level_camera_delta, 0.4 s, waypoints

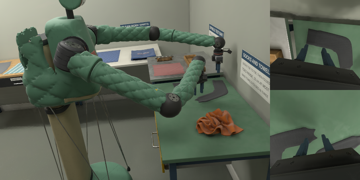R 341 722 1396, -1 100 -1, -91 -1 -41, 45. L 553 687 1660, 0 100 -1, -15 -1 -99, 46. Base. Camera 1617, -5 43 90, 99 11 0

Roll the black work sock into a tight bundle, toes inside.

R506524512500500500500 L511557534501501500500 B500500500
